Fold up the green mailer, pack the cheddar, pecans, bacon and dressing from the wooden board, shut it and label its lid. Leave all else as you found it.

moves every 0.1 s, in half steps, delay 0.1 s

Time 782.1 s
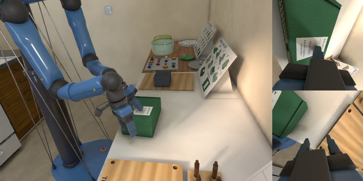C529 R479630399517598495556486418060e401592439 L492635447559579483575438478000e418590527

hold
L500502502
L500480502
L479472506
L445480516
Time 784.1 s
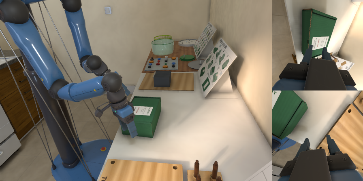C529 R479631399516599495556487418060e401592439 L473621459559579482576439478035e408596540

L462460536
L487488511
hold
hold
L500498500
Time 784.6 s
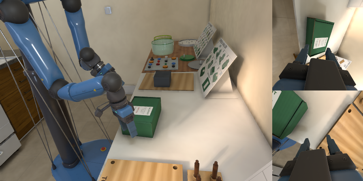C529 R479630399516599495556486418060e401592439 L465612467559579482576438478060e404597546

hold
hold
hold
hold
hold
hold
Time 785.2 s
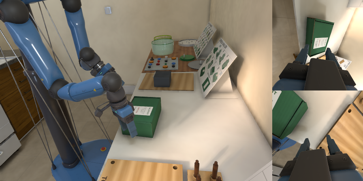C529 R479630399516599495556486418060e401592439 L465612467559579483576438478060e404597546

hold
hold
hold
hold
hold
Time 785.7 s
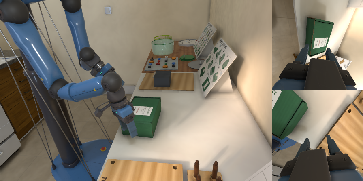C529 R479630399516599495556486418060e401592439 L465612467559579483576438478060e405597546

hold
hold
hold
hold
hold
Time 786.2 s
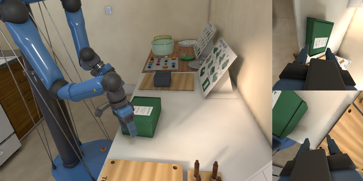C529 R479630399516599495556486418060e401592439 L465612467559579483576438478060e404597546

done
